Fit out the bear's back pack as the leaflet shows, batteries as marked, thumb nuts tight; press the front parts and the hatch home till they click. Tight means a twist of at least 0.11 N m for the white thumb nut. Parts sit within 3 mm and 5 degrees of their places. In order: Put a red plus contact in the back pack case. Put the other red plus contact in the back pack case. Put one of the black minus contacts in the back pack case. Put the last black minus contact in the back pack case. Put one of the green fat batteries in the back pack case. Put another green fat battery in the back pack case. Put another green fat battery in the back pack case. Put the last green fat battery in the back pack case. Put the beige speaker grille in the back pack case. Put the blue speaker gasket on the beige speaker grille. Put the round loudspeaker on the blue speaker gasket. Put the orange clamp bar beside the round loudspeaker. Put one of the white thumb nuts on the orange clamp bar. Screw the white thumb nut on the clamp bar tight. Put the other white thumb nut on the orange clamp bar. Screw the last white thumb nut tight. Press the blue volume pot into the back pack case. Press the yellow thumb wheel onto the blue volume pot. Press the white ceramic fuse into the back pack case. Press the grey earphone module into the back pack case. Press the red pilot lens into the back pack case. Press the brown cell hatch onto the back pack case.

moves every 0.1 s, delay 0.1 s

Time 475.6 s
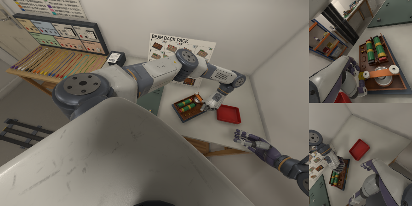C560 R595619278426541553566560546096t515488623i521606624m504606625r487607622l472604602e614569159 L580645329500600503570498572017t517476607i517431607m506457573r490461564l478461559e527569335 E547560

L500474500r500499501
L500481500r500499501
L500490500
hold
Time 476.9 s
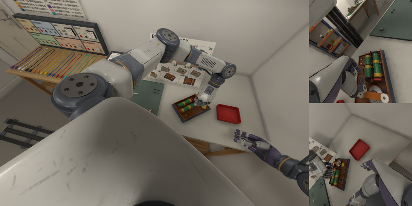C560 R595618278426541553566560546096t515488623i521606624m504606625r487607622l472604602e614569159 L563636333500600504560497580008t517470607i518438608m506457574r490460566l478461559e509559352 E547560

L440504516500486500500t500496497i501506497m500500498r500500499l501500499e433494526
L438505516499486500500t500499499i500502499m500499500r499500500l501500500e431494520
L438504516499486500500t501495498i501504498m500500498r500500498l500499498
L438504516500485500500t500500501i499497501m500500501r500500501l500500501
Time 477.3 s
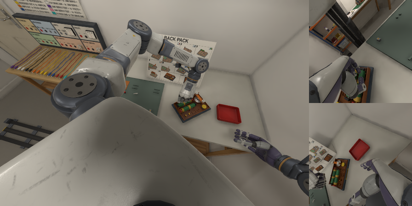C560 R595618278426541553566560546096t515488623i521606624m504606625r487607622l472604602e614569159 L538638340500600504542497591004t517468605i518441606m506456573r490460565l479461559e483557363 E547560

L438505516500486500500l500500501
L438505516500486500500e431494496
L438504516500486500500t500501501e434491491
L438504516500486500500e436491486
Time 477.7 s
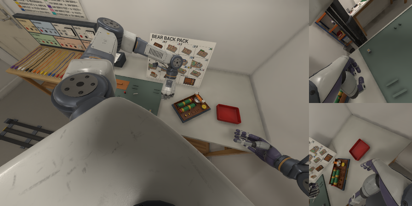C560 R595619278426541553566560546096t515488623i521606624m504606625r487607622l472604602e614569159 L513640346500600504523496597005t518467606i518438607m506457574r490460566l479461560e454556364 E547560

L439504516500486500500e438492481
L438505516501486500500e441491477
L439505515501486500500
L445504514500487500500
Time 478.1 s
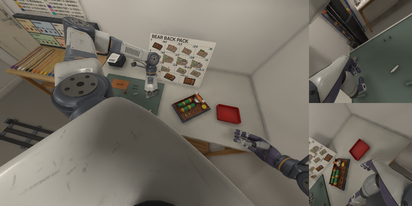C560 R595619278426541553566560546096t515488623i521606624m504606625r487607622l472604602e614569159 L487642353500600505503495600005t518468606i518438607m506457574r490460566l479461560e428552357 E547560

L453503512500489500500
L464503509500492500500
L475502507500494501500
L484501505500496501500
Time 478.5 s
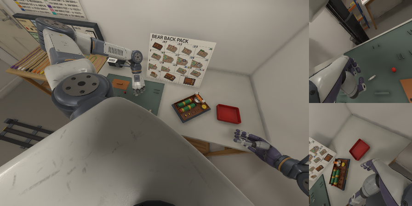C560 R595619278426541553566560546096t515488623i521606624m504606625r487607622l472604602e614569159 L469643357500600505488495599005t518468606i518438607m506457574r490460566l479461560e413550347 E547560

L490501503
hold
L499500500
hold
